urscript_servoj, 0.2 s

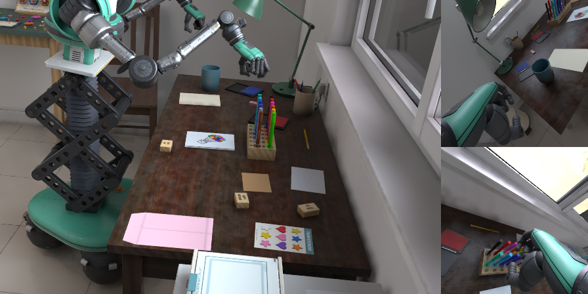R joints 58 17 -31 89 7 -97 47, 645 -176 223, 9 -2 -100, 91 -41 9, 14, tips 17 27 106, 17 67 108, 6 43 74, -10 40 66, -22 39 60. L joints -14 44 51 119 75 -91 -25, 356 467 195, 0 -1 -100, -94 34 0, 14, tips 17 -27 107, 17 -67 108, 7 -43 74, -10 -40 66, -21 -39 60. Torso joints 238. Base. Camera 622 -1859 780, -4 90 -44, 99 8 8
servoj([1.0125, 0.2971, -0.5407, 1.5471, 0.1137, -1.6894, 0.8257]) # right
rq_move(218) # right
set_thumb([0.017, 0.027, 0.106]) # right
set_index([0.017, 0.067, 0.108]) # right
set_middle([0.006, 0.043, 0.074]) # right
set_ring([-0.010, 0.040, 0.066]) # right
set_little([-0.022, 0.039, 0.060]) # right
servoj([-0.2481, 0.7694, 0.8980, 2.0744, 1.3111, -1.5962, -0.4338]) # left
rq_move(219) # left
set_thumb([0.017, -0.027, 0.107]) # left
set_index([0.017, -0.067, 0.108]) # left
set_middle([0.007, -0.043, 0.074]) # left
set_ring([-0.010, -0.040, 0.066]) # left
set_little([-0.021, -0.039, 0.060]) # left
set_torso([0.238])
set_base([0.000, 0.000, 0.0000])

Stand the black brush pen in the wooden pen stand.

servoj([0.9277, 0.3450, -0.5246, 1.7454, 0.1216, -1.7996, 0.8464]) # right
rq_move(219) # right
set_index([0.017, 0.068, 0.108]) # right
set_middle([0.006, 0.044, 0.074]) # right
set_ring([-0.010, 0.039, 0.066]) # right
set_thumb([0.017, -0.026, 0.107]) # left
set_base([0.000, 0.000, -0.0001])
